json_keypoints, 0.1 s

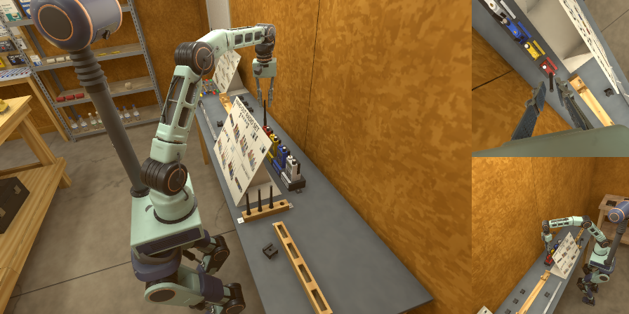R 503 328 1103, -1 0 -100, -90 43 0, 26. Base. Camera 113 -617 1590, 19 77 -61, 95 -30 -9
{"arm": {"points": [503.2, 328.6, 1223.5, 523.2, 318.4, 1103.4, 481.8, 338.1, 1103.6]}, "base": [0.0, 0.0, 0.000]}

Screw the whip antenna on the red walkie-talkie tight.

{"arm": {"points": [503.8, 327.5, 1221.5, 526.4, 327.9, 1101.4, 480.5, 328.0, 1101.6]}, "base": [0.0, 0.1, 0.000]}
